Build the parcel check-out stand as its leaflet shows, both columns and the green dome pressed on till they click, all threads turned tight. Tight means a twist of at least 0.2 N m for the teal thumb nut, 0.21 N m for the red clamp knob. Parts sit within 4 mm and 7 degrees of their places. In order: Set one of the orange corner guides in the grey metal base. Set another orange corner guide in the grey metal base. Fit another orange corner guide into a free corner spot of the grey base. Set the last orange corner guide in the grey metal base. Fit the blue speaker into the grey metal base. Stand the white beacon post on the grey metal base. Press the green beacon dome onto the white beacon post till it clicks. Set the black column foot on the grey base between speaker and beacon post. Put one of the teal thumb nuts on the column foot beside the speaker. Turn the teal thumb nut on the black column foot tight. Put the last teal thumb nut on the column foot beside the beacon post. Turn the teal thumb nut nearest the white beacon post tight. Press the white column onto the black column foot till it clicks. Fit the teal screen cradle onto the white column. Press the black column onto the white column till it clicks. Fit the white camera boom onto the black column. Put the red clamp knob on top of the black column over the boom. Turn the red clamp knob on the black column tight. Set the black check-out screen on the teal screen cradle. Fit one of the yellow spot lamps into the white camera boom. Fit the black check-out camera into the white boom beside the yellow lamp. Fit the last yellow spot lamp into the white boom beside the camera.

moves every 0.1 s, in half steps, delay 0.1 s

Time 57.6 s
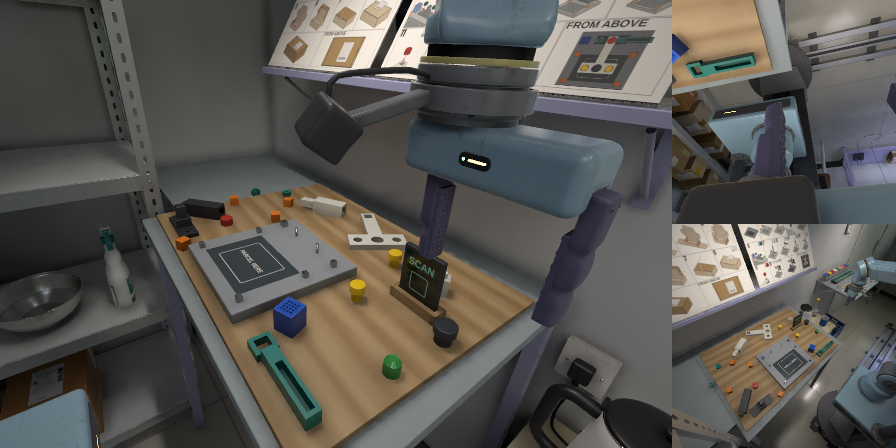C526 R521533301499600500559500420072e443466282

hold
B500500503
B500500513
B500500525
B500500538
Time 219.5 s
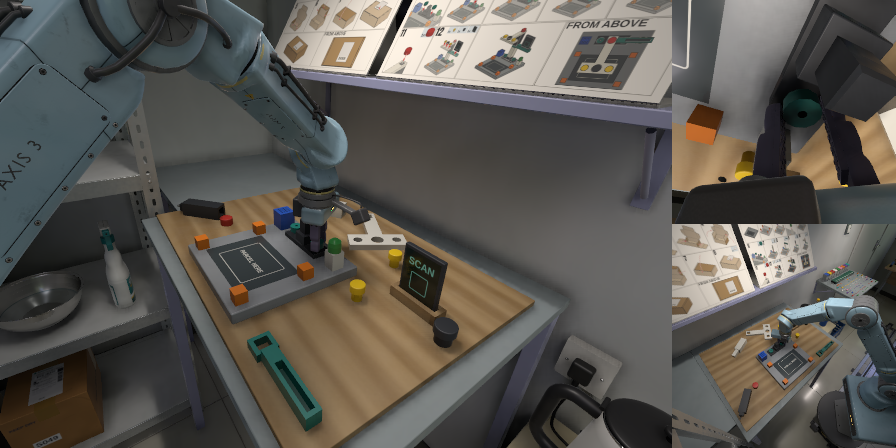C526 R495587392500600499540501591027e457493334

R489500507500616500500
R491500510500618500500
R494500511500618500500
R496500513500620500500e459514535
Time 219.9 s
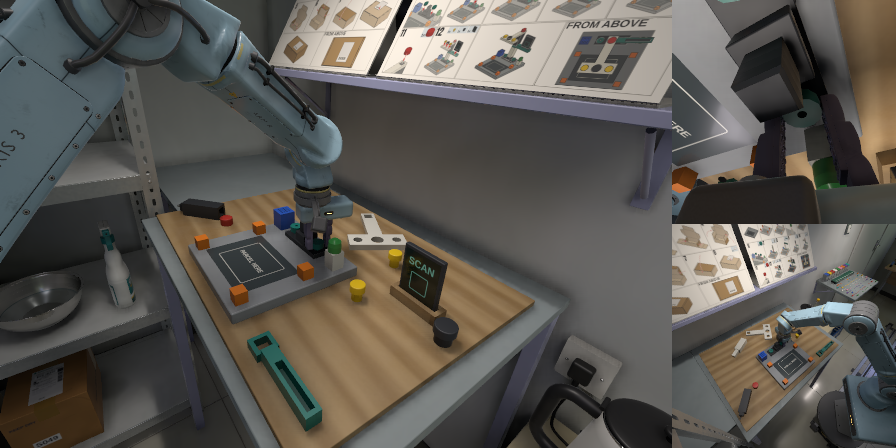C526 R493587394500600500596501528026e449493339

R498500508498574499510
R497500497498480499505
R500500487500408500500
R505500485500384500500
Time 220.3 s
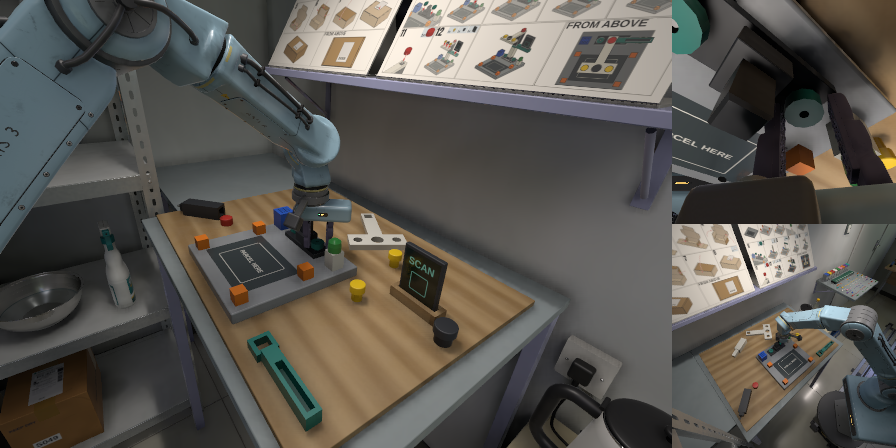C526 R492587394500600499600500506031e445494342

R506500487500382500500
R509500490500386500500
R513498492500386500500
R515500494500386500500
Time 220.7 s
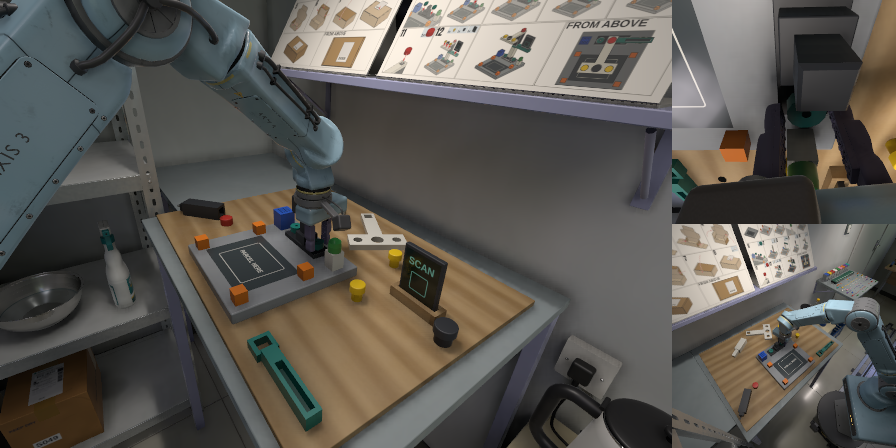C526 R494587391500600499559501581031e453492336

R511500499500414500493
R501500503500500500500
R492500506500578500500e470500520
R488500504500610500500e460500527
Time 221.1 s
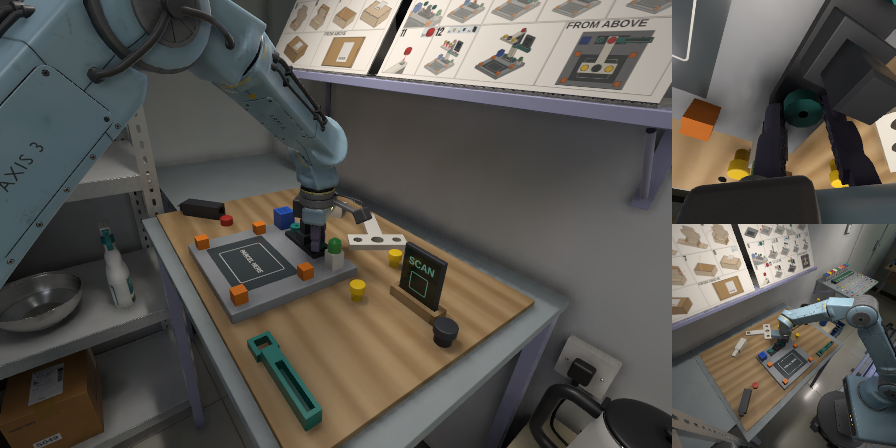C526 R495587392500600499533501595027e458493333

R490500505500614500500e462500525
R491500508500618500497e462504527
R493500508500616500500
R495500509500598500500
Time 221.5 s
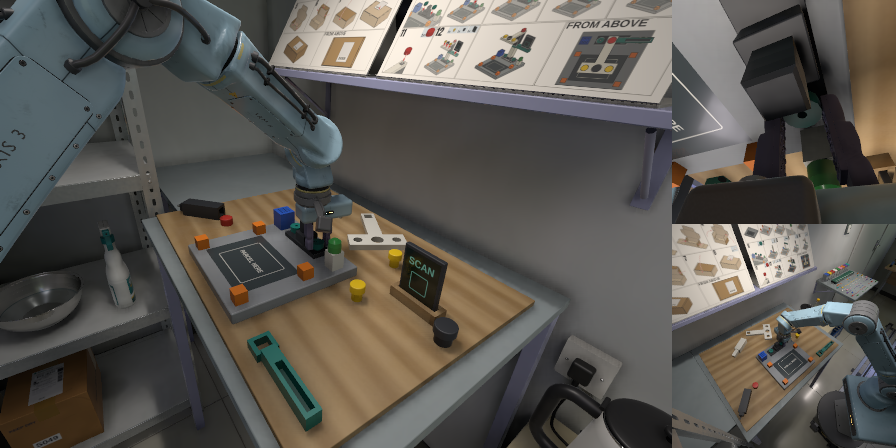C526 R493587393500600499593501537026e449493339

R498500506500574500500
R499500502500540500500
R500500500
hold
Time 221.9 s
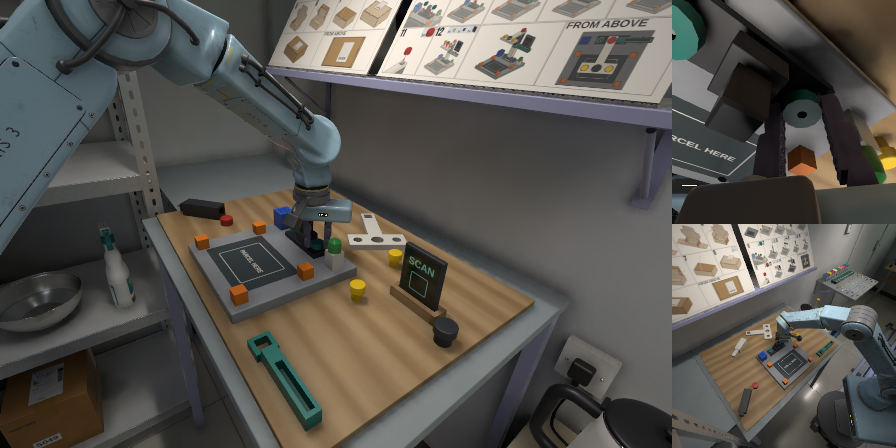C526 R492587395500600500600500492026e445494342

hold
R499500491498456499505
R498500487498412499500
R502498486500394500500
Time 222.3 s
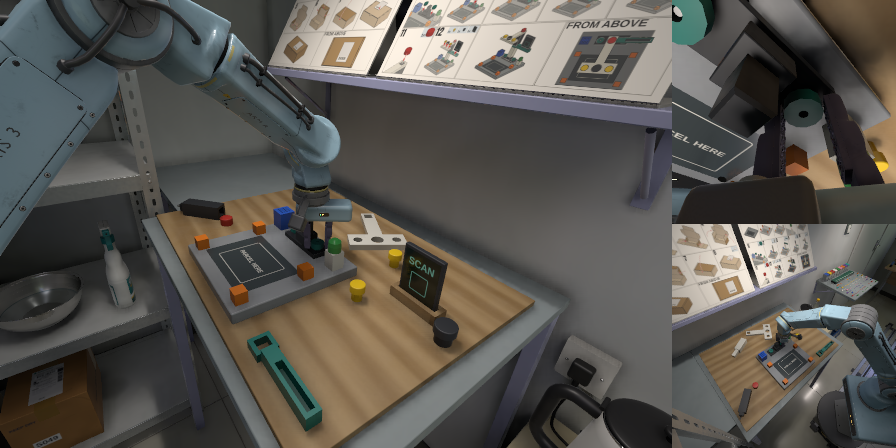C526 R492587394500600499599500513032e446494342

R508500490500392500500
R511500491500394500500
R511500491500394500500
R515500494500394500500e532500481
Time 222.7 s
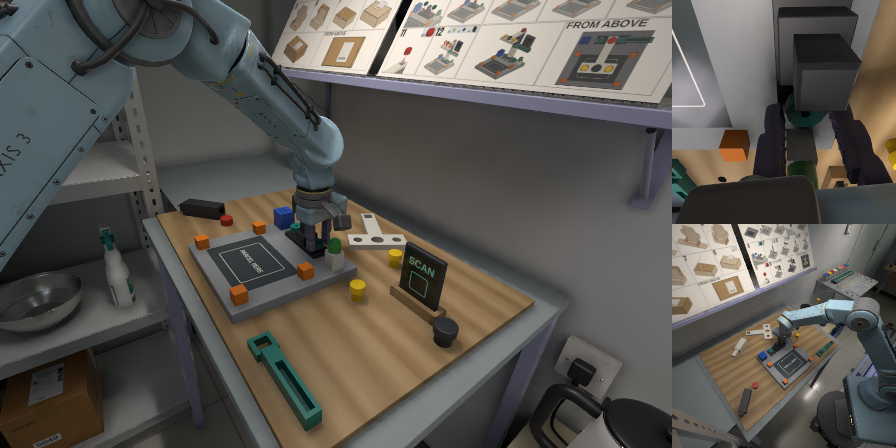C526 R494587391500600499560501580031e453492336

R513500500500408500493e527504488
R503500503500486500500e504502499
R492500504502568501500
R488500504500606500500
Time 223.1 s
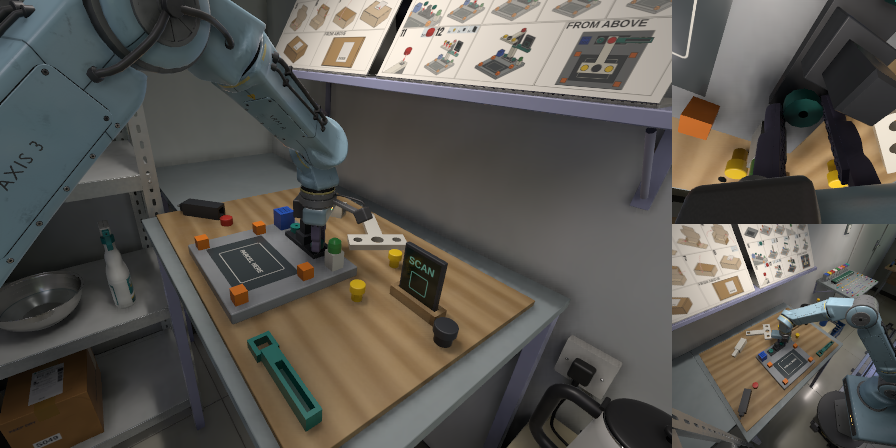C526 R495587391500600499522501598027e458493333

R488500504499616502497
R489500507500618500500
R492500510500620500500
R494500511500620500500e457512534
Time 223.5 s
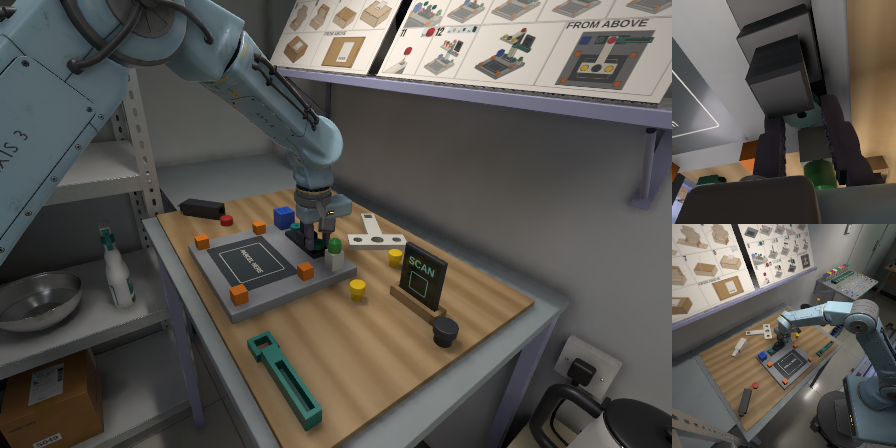C526 R493587393500600500586500551026e451493338

R496500511500612500506
R497500503498540499500
R498500493500446500500
R501500485500394500500
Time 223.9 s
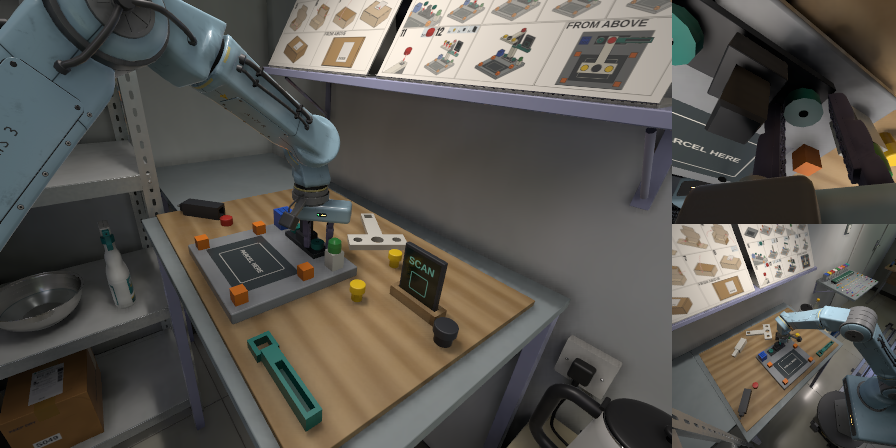C526 R492587395500600499600500494032e444495343

R505498485500382500500
R508500488500382500500
R511500491500386500500
R515498494500388500500
